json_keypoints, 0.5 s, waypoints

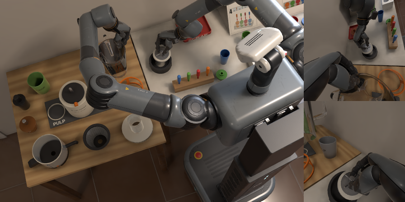R 543 111 92, -22 40 -89, 95 30 -9, 2, tips 16 34 124, 25 61 125, 6 45 65, -13 42 58. L 558 291 276, -20 36 -91, -43 80 41, 0, tips 17 -41 123, 24 -55 124, 6 -56 124, -13 -51 121. Base. Camera -264 427 1629, 36 -10 -93, -44 -89 -8
{"right": {"points": [568.9, 62.3, 198.6, 532.5, 107.5, 92.9, 553.6, 114.3, 90.9], "thumb": [16.3, 34.3, 123.6], "index": [24.8, 61.0, 124.6], "middle": [5.6, 45.0, 65.2], "ring": [-13.5, 42.0, 57.5]}, "left": {"points": [581.4, 247.5, 385.7, 553.6, 298.9, 280.4, 562.3, 282.8, 272.2], "thumb": [17.2, -41.1, 122.9], "index": [24.3, -55.3, 123.7], "middle": [5.6, -55.8, 123.7], "ring": [-13.0, -51.4, 121.0]}, "base": [0.0, 0.0, 0.000]}

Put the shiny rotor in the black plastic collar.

{"right": {"points": [559.0, 76.0, 159.0, 522.8, 121.7, 53.7, 541.9, 128.0, 51.8], "thumb": [19.3, 41.3, 121.6], "index": [24.8, 54.9, 122.9], "middle": [5.6, 45.0, 65.1], "ring": [-13.3, 42.1, 57.5]}, "left": {"points": [582.7, 247.7, 387.9, 553.7, 298.8, 282.8, 562.6, 282.5, 274.4], "thumb": [22.0, -68.5, 109.7], "index": [22.3, -35.2, 113.5], "middle": [5.6, -41.9, 115.7], "ring": [-13.4, -51.2, 120.9]}}
